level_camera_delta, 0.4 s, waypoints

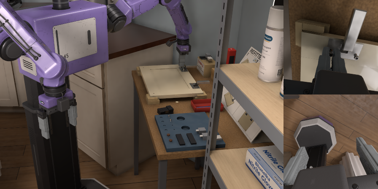R -258 568 916, 0 100 0, -67 0 -74, 94. L 237 703 1840, 0 100 0, 15 0 -99, 8. Base. Camera 1548, 0 44 90, 100 -1 0

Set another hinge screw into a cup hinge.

R500500500 L499495499500500500497 B500500500
